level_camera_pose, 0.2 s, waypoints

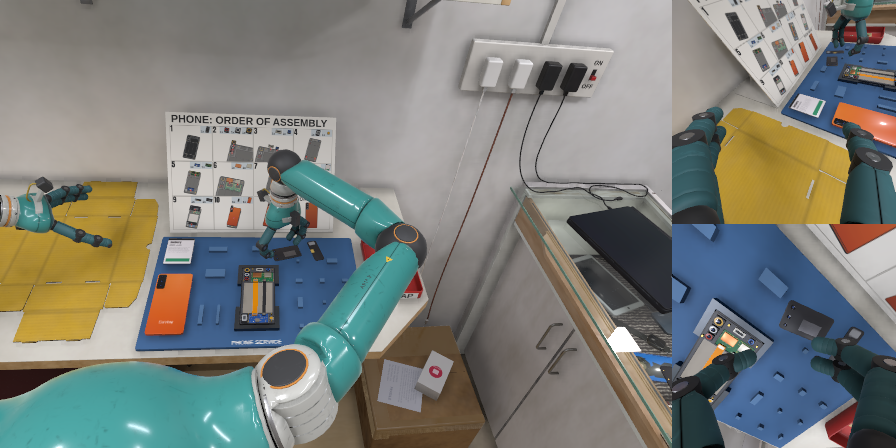R -46 788 805, 0 100 1, 66 -1 75, 55, tips 0 -37 134, 12 35 136, -12 36 136. L -443 692 758, 65 50 57, 56 19 -81, 126, tips 0 75 145, 12 -74 147, -12 -74 147. Base. Camera 849, 7 65 75, 99 -11 0
R489697451500600501566499575055t500500500i500500500m500500500 L389673440565550557556519419126t500500500i500500500m500500500 B500500500

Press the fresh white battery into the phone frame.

R476698452500600501577499563056m500501500 L389674439565550557556518419126
